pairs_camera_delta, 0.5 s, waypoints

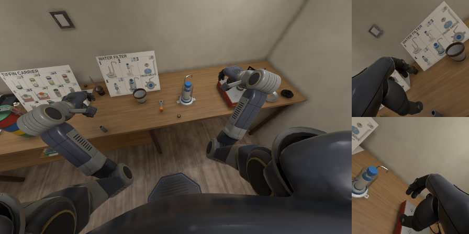R 243 -170 596, 4 22 98, -22 -95 22, 44, tips 15 17 124, 24 76 126, 7 77 126, -10 40 66, -21 39 60. L -394 -45 546, -14 28 95, 18 95 -25, 66, tips 15 -8 125, 24 -90 125, 6 -88 125, -10 -40 66, -21 -39 60. Base. Camera 745, 0 -54 -84

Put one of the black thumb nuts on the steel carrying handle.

R: position x=+0 y=+0 z=+0 rotation rx=-0.1 ry=-0.4 rz=+0.4 grip=-1 thumb thumb_x=+0 thumb_y=+0 thumb_z=+0 index index_x=+0 index_y=+0 index_z=+0 middle middle_x=+0 middle_y=+0 middle_z=+0 ring ring_x=+0 ring_y=+0 ring_z=+0 little little_x=+0 little_y=+0 little_z=+0 | L: position x=+100 y=+0 z=+61 rotation rx=-3.0 ry=+4.4 rz=-1.4 grip=-21 thumb thumb_x=+0 thumb_y=-8 thumb_z=+0 index index_x=+0 index_y=+13 index_z=+0 middle middle_x=+0 middle_y=+12 middle_z=+0 ring ring_x=+0 ring_y=+0 ring_z=+0 little little_x=+0 little_y=+0 little_z=+0 | base forward=+0 left=+0 turn_left=+0.0
